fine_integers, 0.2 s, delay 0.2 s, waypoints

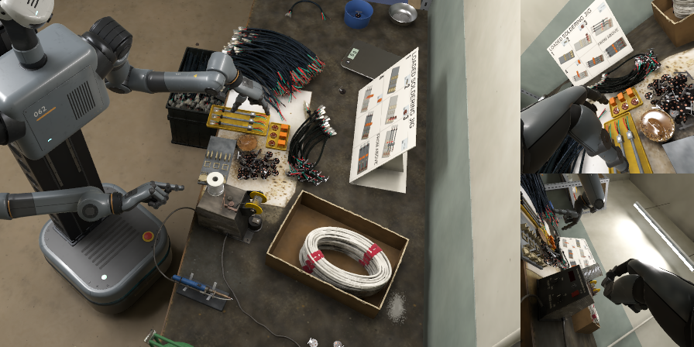R 412 65 905, 74 40 -54, 8 74 67, 0, tips 35 77 94, 29 106 123, 6 40 64, -13 37 60. L 332 527 861, -1 0 -100, -75 -67 1, 71, tips 17 13 122, 29 -105 123, 6 -44 75, -13 -40 67. Base. Camera 1079 -409 2322, -32 44 -84, 76 64 4
41168,6542,90482,4670,22069,8014,0,3547,7726,9445,2910,10637,12326,560,4034,6439,-1300,3738,5964,33211,52704,86113,28632,-12840,-93,7075,1683,1294,12185,2897,-10499,12349,560,-4363,7479,-1311,-4030,6657,0,0,0

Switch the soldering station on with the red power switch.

38432,3581,86482,9650,24084,8671,0,3518,7748,9484,2941,10976,12109,560,4071,6470,-1278,3713,5958,33183,52683,86168,28635,-12841,-97,7083,1686,1270,12194,2906,-10503,12347,560,-4392,7489,-1295,-4019,6645,1,0,-3
